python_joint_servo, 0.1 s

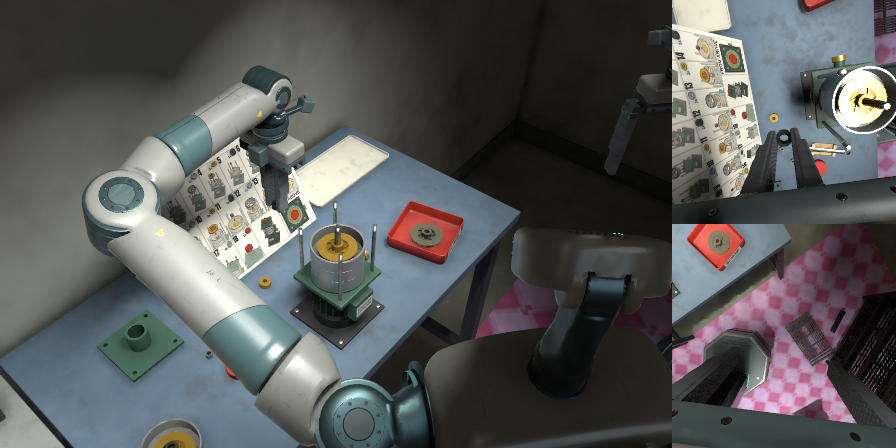R joints 147 55 -114 108 -53 104 -130, 455 -345 419, 1 0 -100, 0 -100 0, 128. L joints 118 46 -107 94 -71 92 -3, 620 305 262, 1 0 -100, -75 -66 -1, 20. Torso joints 618. Base. Camera -313 318 1088, 71 -10 -69, -14 -99 0
right.servo_j([2.571, 0.965, -1.985, 1.877, -0.931, 1.821, -2.265])
right.gripper.move(0.128)
left.servo_j([2.054, 0.800, -1.861, 1.640, -1.243, 1.604, -0.057])
left.gripper.move(0.020)
torso.move(0.618)
base.move(0.000, 0.000, 0.000)

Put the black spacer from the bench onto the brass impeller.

right.servo_j([2.571, 0.966, -1.986, 1.878, -0.932, 1.821, -2.265])
left.servo_j([2.150, 0.770, -1.831, 1.722, -1.147, 1.660, 0.061])
left.gripper.move(0.000)
